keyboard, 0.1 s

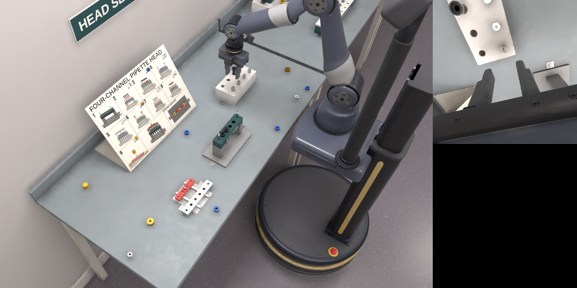R 72 1097 1199, 0 100 0, 84 0 -55, 36. Base. Camera 1262, 0 79 61, 100 -1 0

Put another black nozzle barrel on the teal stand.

> d2 f4 w23
